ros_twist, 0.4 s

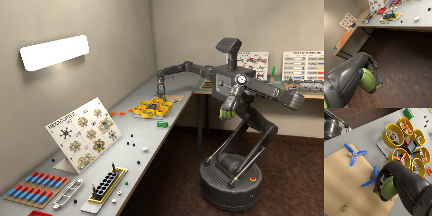R 356 -487 847, -17 -31 -93, 46 81 -36, 0, tips 18 36 106, 19 53 108, 7 44 66, -10 41 59, -21 41 53. L 399 397 1008, 0 0 -100, -94 -35 0, 7, tips 17 -31 106, 18 -63 108, 6 -43 74, -10 -41 66, -21 -39 60. Base. Camera 1157 1283 1590, -37 -84 -39, -90 43 -8

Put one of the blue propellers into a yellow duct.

right_twist: {linear: {x: 0.004, y: 0.010, z: 0.079}, angular: {x: 0.00, y: 0.00, z: 0.00}}
right_gripper: {position: 0.000}
right_thumb: {thumb_x: 0.000, thumb_y: 0.000, thumb_z: 0.000}
right_index: {index_x: 0.000, index_y: 0.000, index_z: 0.000}
right_middle: {middle_x: 0.000, middle_y: 0.000, middle_z: 0.000}
right_ring: {ring_x: 0.000, ring_y: 0.000, ring_z: 0.000}
right_little: {little_x: 0.000, little_y: 0.000, little_z: 0.000}
left_twist: {linear: {x: 0.000, y: 0.000, z: 0.000}, angular: {x: 0.00, y: 0.00, z: 0.00}}
left_gripper: {position: 0.008}
left_thumb: {thumb_x: 0.000, thumb_y: 0.000, thumb_z: 0.000}
left_index: {index_x: 0.000, index_y: 0.000, index_z: 0.000}
left_middle: {middle_x: 0.000, middle_y: 0.000, middle_z: 0.000}
left_ring: {ring_x: 0.000, ring_y: 0.000, ring_z: 0.000}
left_little: {little_x: 0.000, little_y: 0.000, little_z: 0.000}
cmd_vel: {linear: {x: 0.000, y: 0.000}, angular: {z: 0.000}}
